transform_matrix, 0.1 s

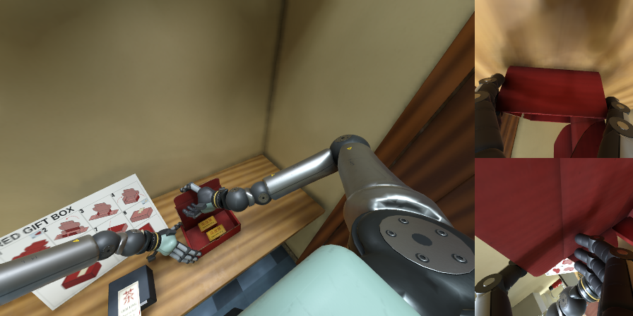R 553 -72 1002, 70 58 -43, -54 3 -84, 60, tips 0 -40 145, 23 38 146, 0 38 146, -23 38 146. L 486 -19 828, 1 -65 -76, 100 2 -1, 126, tips 0 83 140, 23 -76 145, 0 -83 141, -23 -80 143. Base. Camera 127 -44 1549, 64 -39 -66, -52 -86 0
right matrix: 0.475 -0.535 0.699 0.553 -0.818 0.025 0.575 -0.072 -0.326 -0.844 -0.426 1.002; gripper: 0.060; thumb: 0.000 -0.040 0.145; index: 0.023 0.038 0.146; middle: 0.000 0.038 0.146; ring: -0.023 0.038 0.146
left matrix: -0.022 1.000 0.007 0.486 0.763 0.021 -0.646 -0.019 -0.646 -0.009 -0.763 0.828; gripper: 0.126; thumb: 0.000 0.083 0.140; index: 0.023 -0.076 0.145; middle: 0.000 -0.083 0.141; ring: -0.023 -0.080 0.143
base: 0.000 0.000 0.000

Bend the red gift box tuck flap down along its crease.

right matrix: 0.651 -0.298 0.699 0.547 -0.758 -0.300 0.579 -0.088 0.038 -0.906 -0.421 0.999; gripper: 0.075; thumb: 0.000 -0.049 0.145; index: 0.023 0.048 0.146; middle: 0.000 0.047 0.146; ring: -0.023 0.046 0.146
left matrix: -0.020 1.000 0.007 0.486 0.764 0.020 -0.645 -0.020 -0.645 -0.007 -0.764 0.827; thumb: 0.000 0.079 0.143; middle: 0.000 -0.080 0.143; ring: -0.023 -0.077 0.144
